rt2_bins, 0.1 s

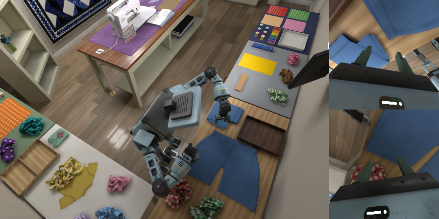R 386 -178 157, 1 0 -100, 77 63 0, 68. L 468 263 163, 0 0 -100, -78 -63 0, 68. Base. Camera 541 -633 1576, -33 46 -82, 87 49 -8

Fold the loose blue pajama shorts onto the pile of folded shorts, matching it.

0 124 125 122 128 128 114 109 128 125 122 127 128 114 108 128 128 128
